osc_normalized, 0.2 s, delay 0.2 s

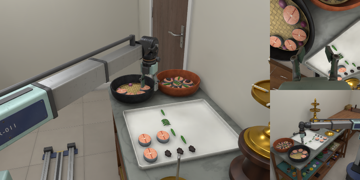R 652 -653 104, 0 0 -100, -67 -74 0, 64. Base. Camera -326 -384 647, 86 -17 -48, -21 -98 -3

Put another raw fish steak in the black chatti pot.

[-0.290, 0.019, -0.051, -0.003, -0.007, -0.035, -0.34, 0.000, 0.000, 0.000]
